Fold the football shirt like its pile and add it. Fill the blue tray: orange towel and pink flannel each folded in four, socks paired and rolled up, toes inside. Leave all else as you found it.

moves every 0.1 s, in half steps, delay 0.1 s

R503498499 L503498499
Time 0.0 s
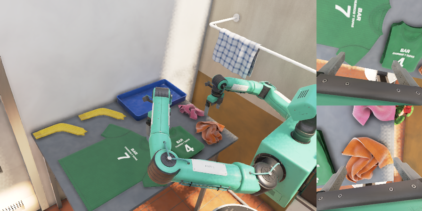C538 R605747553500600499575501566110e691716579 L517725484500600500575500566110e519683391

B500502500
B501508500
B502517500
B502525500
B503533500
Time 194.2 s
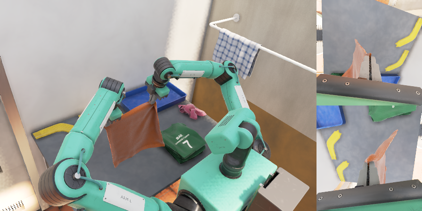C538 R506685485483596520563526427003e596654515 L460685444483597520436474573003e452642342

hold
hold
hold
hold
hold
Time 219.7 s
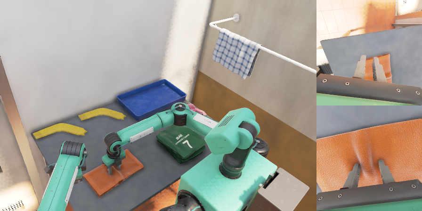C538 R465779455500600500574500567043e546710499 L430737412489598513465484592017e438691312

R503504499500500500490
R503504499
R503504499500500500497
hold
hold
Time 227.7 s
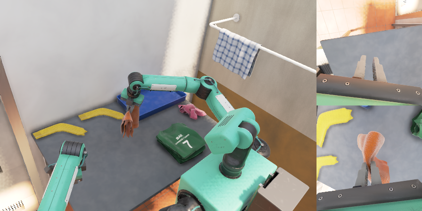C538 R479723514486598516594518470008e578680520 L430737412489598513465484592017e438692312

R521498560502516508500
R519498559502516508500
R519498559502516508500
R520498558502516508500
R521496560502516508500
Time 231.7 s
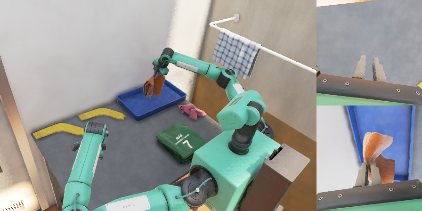C538 R514723606474591533557543429008e616686558 L445737441488598513466484593017e453691341

L501498498 B502494500
B503493500
B503493500
B503493500
B503492500
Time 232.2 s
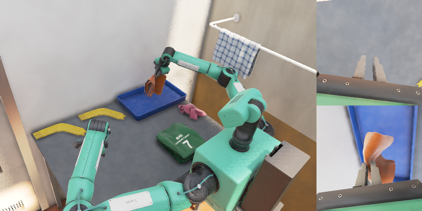C538 R515723610474591533556543429008e618686562 L447737445488598513466484593017e455692344

B503491500
B503491500
B504490499
B504490499
B504490500
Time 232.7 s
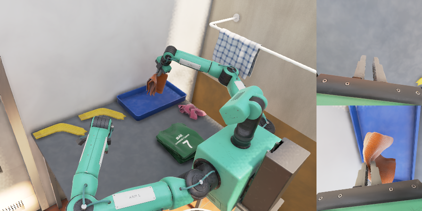C538 R518723614474590534556543429008e620686565 L449737449488598513466484593017e457692348

B504490500
B504490500
B503491500
B503491500
B503491500
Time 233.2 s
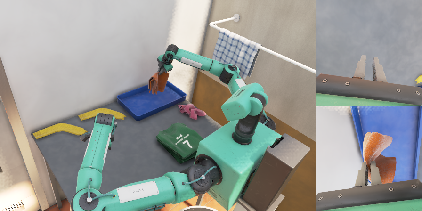C538 R521723619474590533556543429008e623686570 L452737454488598513466484593017e459692353

B504491500
B503492500
B503492500
B503493500
B502494500
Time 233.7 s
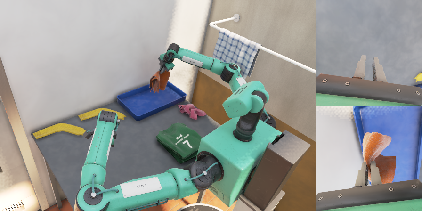C538 R523723624474590533556543429008e626686576 L454737459488598513466484593017e462692358

R503498499 B502495500
B502495500
B501496500
B501497500
hold
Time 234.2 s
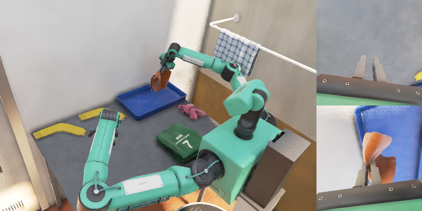C538 R525723626474590533556543429008e627686578 L456737461488598513466484593017e463692361

hold
hold
B500499500
hold
B501498500
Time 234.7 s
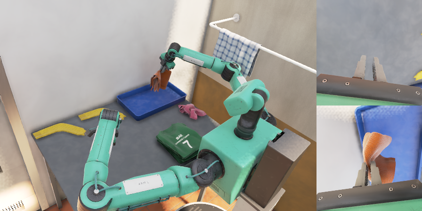C538 R525723626474590533556543429008e627686578 L456737461488598513466484593017e464692361

B501498499
B501497500
B501497500
B502496500
B502496500
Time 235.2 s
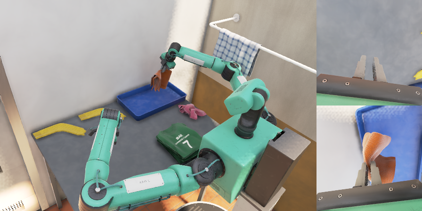C538 R526723628474590533556543429008e628686579 L457737463488598513466484593017e464692362

B502495500
B501495500
B501495500
B502495500
B502495500
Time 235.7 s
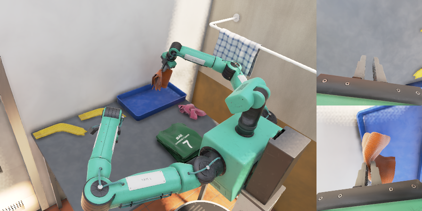C538 R527723630474590534556543429008e630686582 L458737465488598513466484593017e466692365

B502496500
B502496500
B502495500
B502495500
B501496500
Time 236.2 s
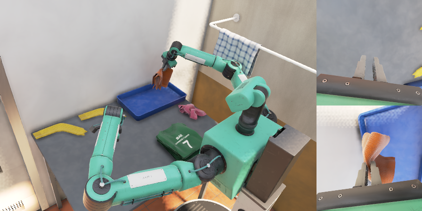C538 R528723633474590533556543429008e631686585 L459737468488598513466484593017e467692368

B501497499
B501497500
B501497500
B501497500
hold
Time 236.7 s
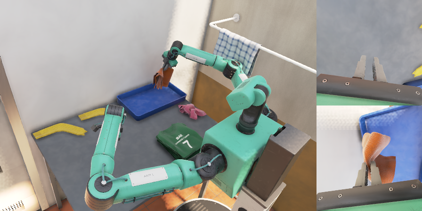C538 R529723634474590533556543429008e632686586 L460737470488598513466484593017e468692369

B501499500
hold
hold
hold
hold
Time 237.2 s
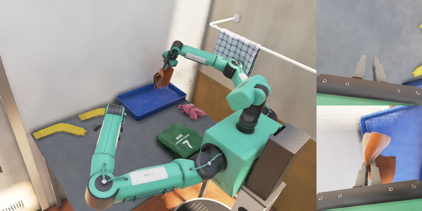C538 R529723635474590533556543429008e632686587 L460737470488598513466484593017e468692370

hold
hold
hold
hold
hold
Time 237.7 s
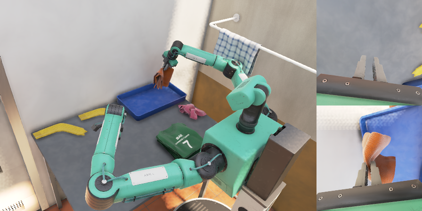C538 R529723635474590533556543429008e632686587 L460737470488598513466484593017e468692370

hold
hold
hold
hold
hold
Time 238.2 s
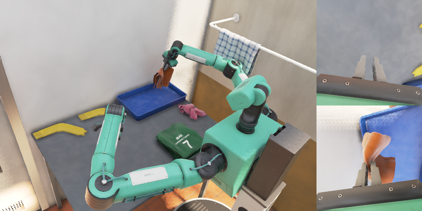C538 R529723635474590533556543429008e632686586 L460737470488598513466484593017e468692370

hold
hold
hold
hold
hold
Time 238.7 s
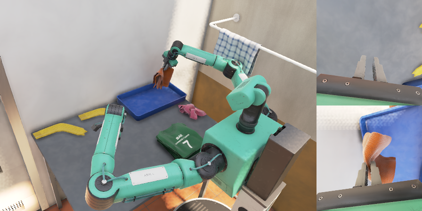C538 R529723635474590533556543429008e632686586 L460737470488598513466484593017e468692370

hold
hold
hold
hold
hold
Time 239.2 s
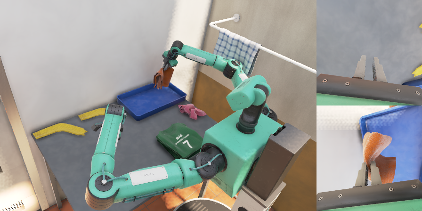C538 R529723635474590533556543429008e632686586 L460737470488598513466484593017e468692370

hold
hold
hold
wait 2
R496500507
R488504516503500502500
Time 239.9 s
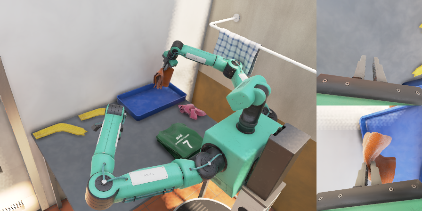C538 R529723635474590533556543429008e632686587 L460737470488598513466484593017e468692370

R481510526
R479512532504500505500
R479514529504500505500
R482516527504502505500
R482520524504500505500
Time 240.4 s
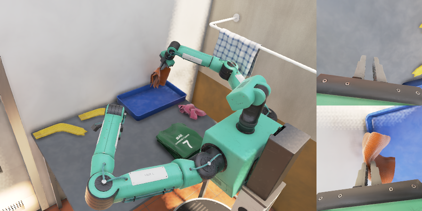C538 R524726642472589536556545431008e625689585 L460737470488598513466484593017e468692370

R485522522504500505500
R488522516504500505500
R490524513505500503500
R493528512
R494532510
